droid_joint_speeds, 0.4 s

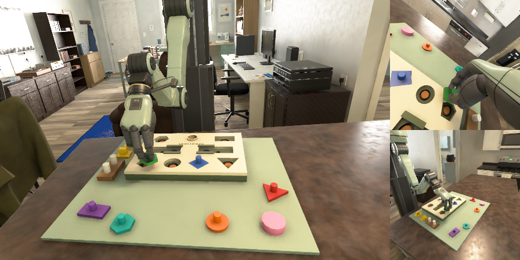R joints 6 19 111 5 -93 -6, 655 -20 98, 1 1 -100, 100 4 1, 8, tips 19 40 148, 31 66 150, 8 68 150, -14 51 68. Torso joints 703. Base. Camera 1224 211 426, -90 -14 -41, -12 99 -7

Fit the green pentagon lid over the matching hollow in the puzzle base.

[0.12, -0.18, 0.13, 0.03, 0.03, -0.05, 1.00, 0.000, -0.004, 0.000, 0.000, 0.000, 0.000, 0.000, 0.000, 0.000, 0.000, 0.002, -0.002, 0.000, 0.000, 0.000, 0.000]
